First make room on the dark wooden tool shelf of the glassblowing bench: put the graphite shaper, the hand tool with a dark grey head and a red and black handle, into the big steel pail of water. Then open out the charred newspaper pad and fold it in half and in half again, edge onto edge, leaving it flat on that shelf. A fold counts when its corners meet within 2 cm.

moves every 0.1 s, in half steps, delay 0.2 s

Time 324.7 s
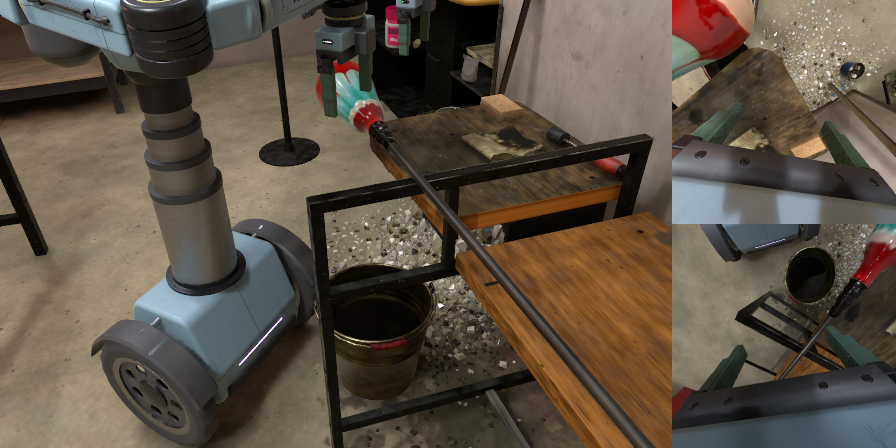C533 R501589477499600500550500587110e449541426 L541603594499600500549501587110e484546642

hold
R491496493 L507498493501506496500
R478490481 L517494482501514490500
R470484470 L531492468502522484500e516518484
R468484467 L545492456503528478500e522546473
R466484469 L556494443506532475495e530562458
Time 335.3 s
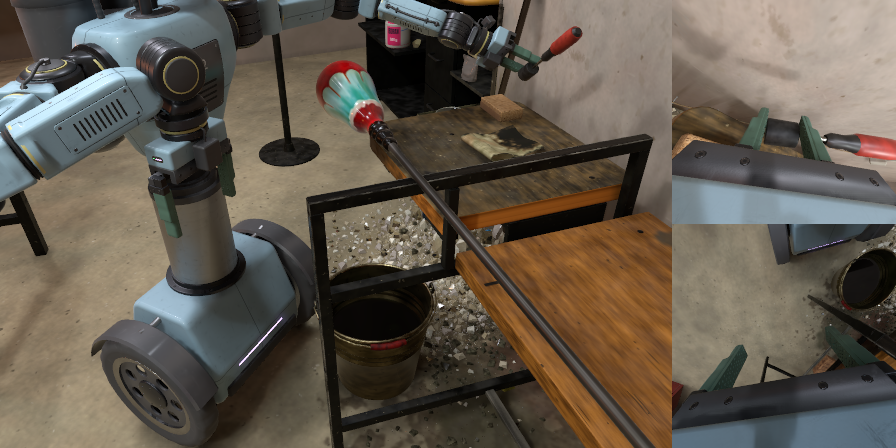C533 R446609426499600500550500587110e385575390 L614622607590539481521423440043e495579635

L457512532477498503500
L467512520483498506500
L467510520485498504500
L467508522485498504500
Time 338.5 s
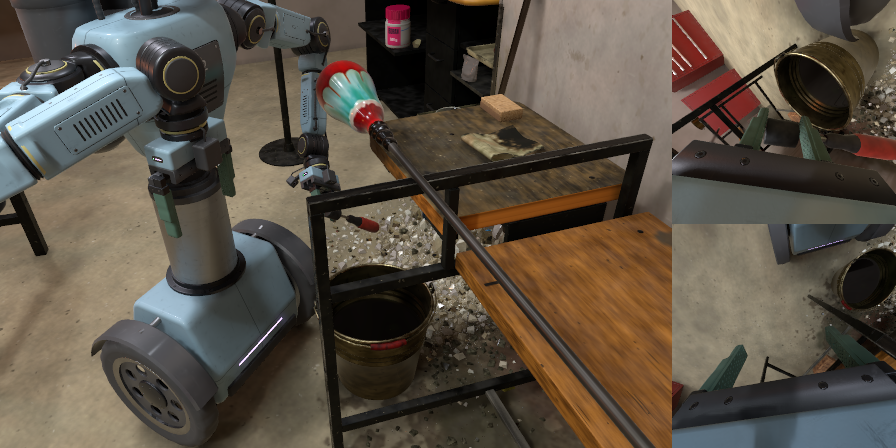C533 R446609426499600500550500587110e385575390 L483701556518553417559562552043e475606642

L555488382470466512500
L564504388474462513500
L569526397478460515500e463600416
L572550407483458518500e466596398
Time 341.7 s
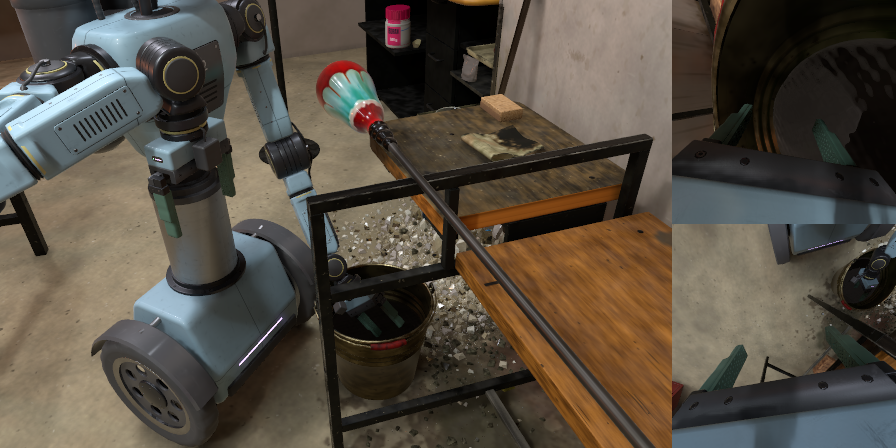C533 R446609426499600500550500587110e385575390 L519755509564569466443572539085e461654560

L485476508498502498500e468512558
L496446501489512490500e475510581
L507414493478522483500
L502392502472532482500
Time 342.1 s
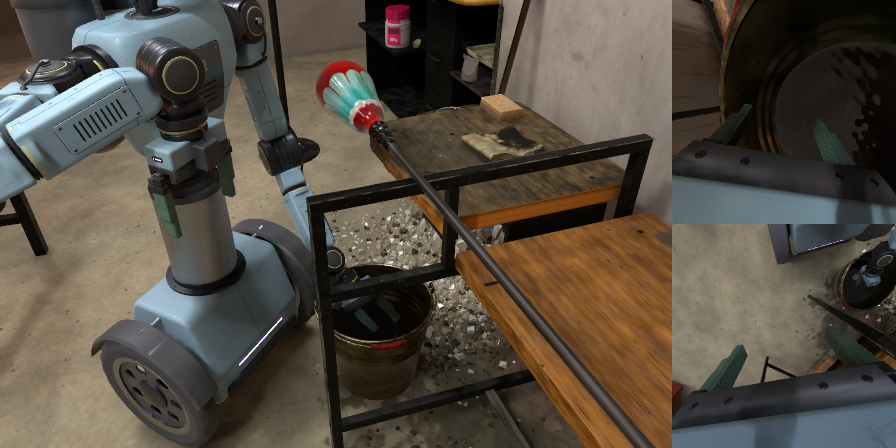C533 R446609426499600500550500587110e385575390 L517749510564566461446575539085e455657573

L487384518472542482500e505476638
L468390542482546485500e522456648
L451404560491548493497e542434649
L439420574498548498500
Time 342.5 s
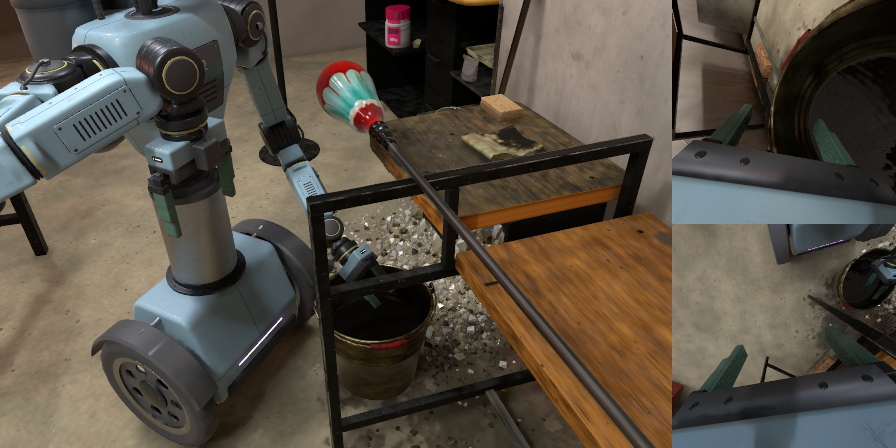C533 R446609426499600500550500587110e385575390 L515726515557550434467587537085e455652602

L434434586506544501500
L432446594514542502500
L432456600518542502500
L435462606524540503500
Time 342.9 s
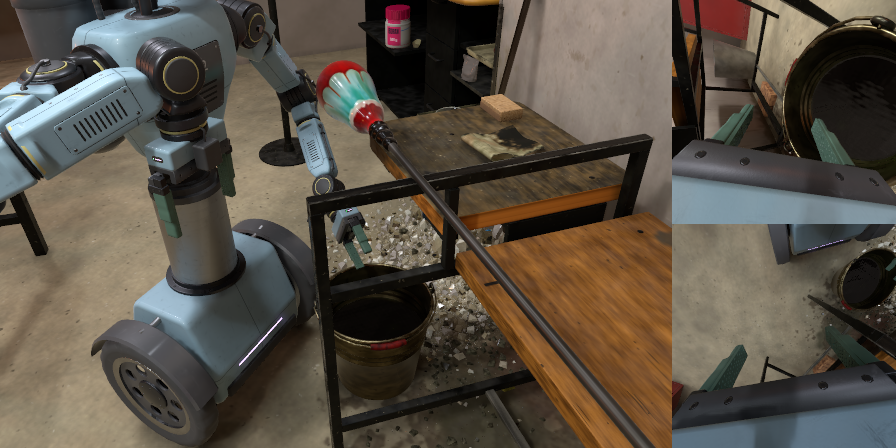C533 R446609426499600500550500587110e385575390 L501711533532552421481585549082e467631629

L438466611529538506500
L444470615534536505500
L455472621536534503497
L467472625536530499500
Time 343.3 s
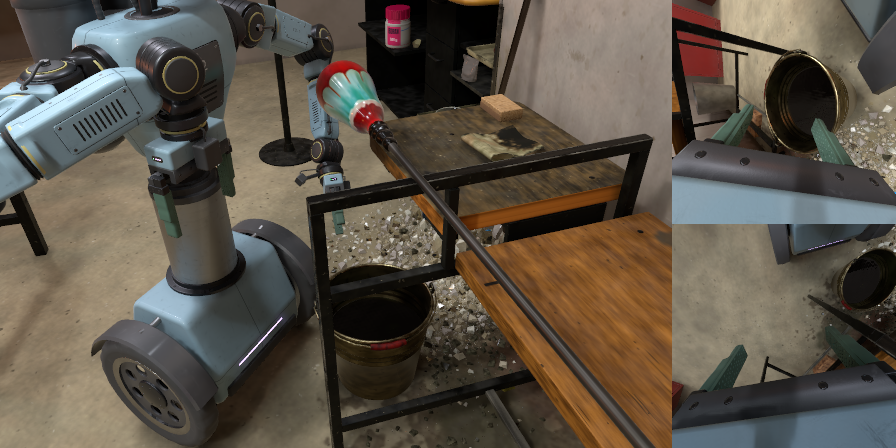C533 R446609426499600500550500587110e385575390 L488703557508569428495572569082e479604641

L484470627537526495500
L505464626536520491500
L524460618532514486500e490404511
L536456602525506481500e474420515
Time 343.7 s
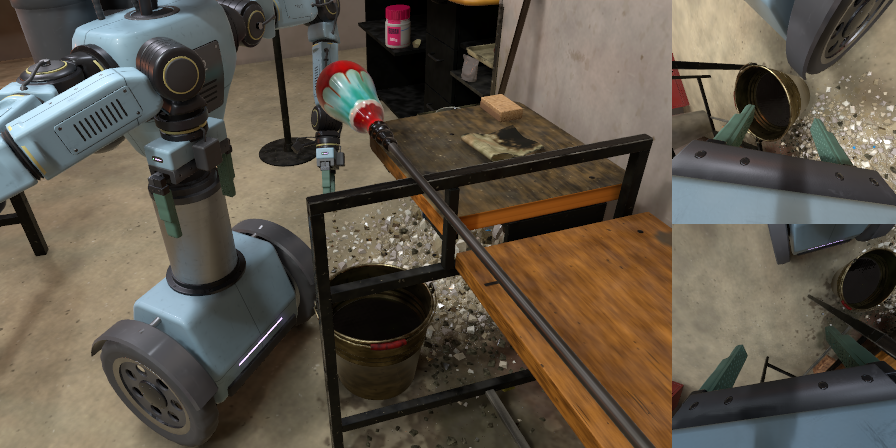C533 R446609426499600500550500587110e385575390 L484697581499584446511554584079e482586644

L547454585519502478500
L554450578515498476500
L568438578512496469500
L579426570507494463497
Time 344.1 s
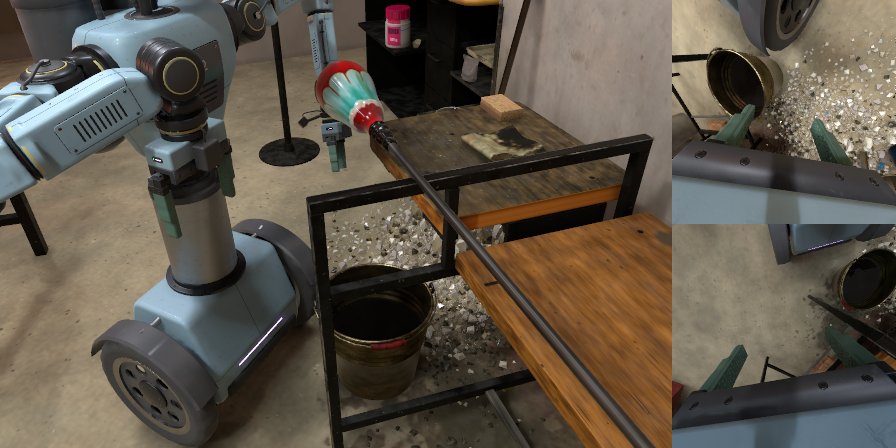C533 R446609426499600500550500587110e385575390 L494685605512592463521534592079e474564647

L585414558504492458500
L587408544500490456500
L588404532496488453500
L592402519494488453500
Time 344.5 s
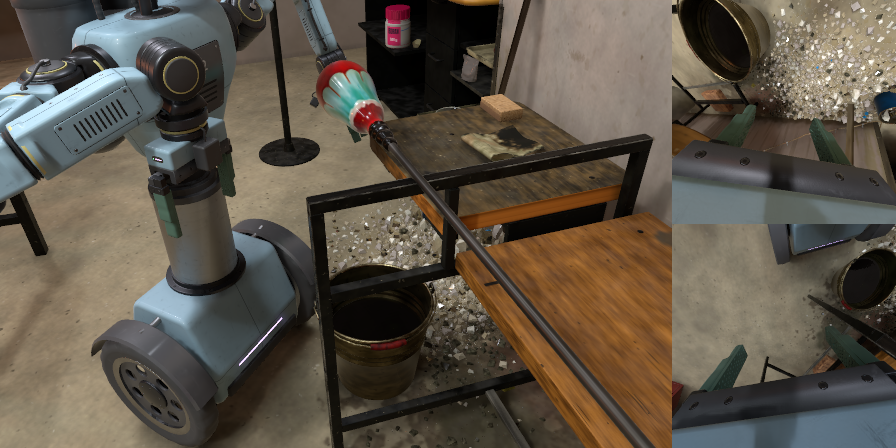C533 R446609426499600500550500587110e385575390 L512667618541585468525523594076e456555651

L596404505494488457500
L602414494493486463500
L608428481492484469500e488576512
L607446470493486479497e523572509
